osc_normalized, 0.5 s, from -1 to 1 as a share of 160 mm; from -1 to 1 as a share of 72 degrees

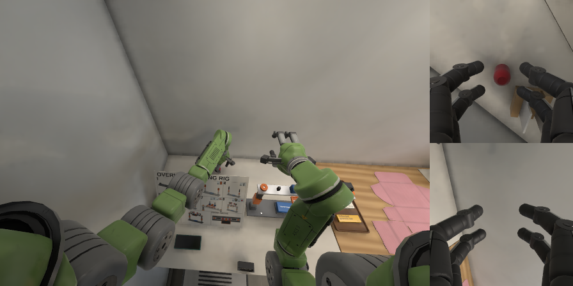R 458 -197 1250, 87 -1 -50, 50 2 87, 45, tips 18 -31 147, 18 31 147, -18 31 147, -18 -30 147. L 583 0 874, 0 0 -100, -74 67 0, 45, tips 18 31 147, 18 -30 147, -18 -31 147, -18 30 146. Base. Camera 110 4 1667, 63 4 -77, 7 -100 0

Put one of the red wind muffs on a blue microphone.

[0.000, 0.000, 0.000, 0.000, 0.000, 0.000, 0.28, 0.000, 0.000, 0.000, 0.000, 0.000, 0.000, 0.000, 0.000, 0.000, 0.000, 0.000, 0.000, -0.001, 0.009, -0.255, 0.000, 0.000, 0.000, 0.29, 0.000, 0.000, 0.000, 0.000, 0.000, 0.000, 0.000, 0.000, 0.000, 0.000, 0.000, 0.000, 0.000, 0.000, 0.000]
